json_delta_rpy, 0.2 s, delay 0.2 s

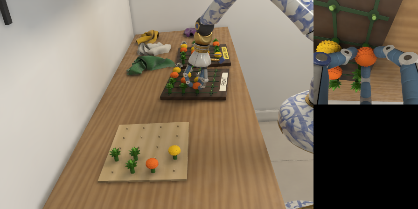R 499 -290 61, 18 1 -98, 43 90 9, 31, tips 0 -24 146, 21 11 145, -19 11 146. Base. Camera 469 1045 663, 14 -88 -45, -99 -10 -11

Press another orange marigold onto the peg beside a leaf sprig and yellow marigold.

{"arm": {"grip": 0.12, "thumb": {"thumb_x": 0.0, "thumb_y": -15.0, "thumb_z": 7.0}, "index": {"index_x": 18.1, "index_y": 8.8, "index_z": 9.8}, "middle": {"middle_x": -17.3, "middle_y": 9.3, "middle_z": 10.0}}}
